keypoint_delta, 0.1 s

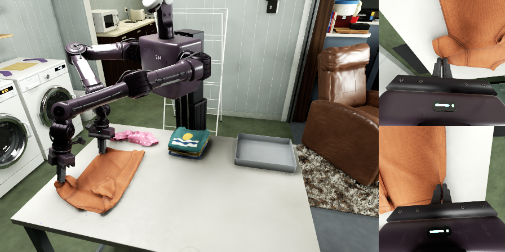R -426 689 944, -10 97 -24, -98 -4 21, 4. L -523 670 734, -19 95 -23, 80 2 -60, 3. Base. Camera 1513, -1 51 86, 100 1 0

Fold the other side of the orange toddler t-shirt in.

R508494496498500502489499504 L514483494502501503493499505 B500500500
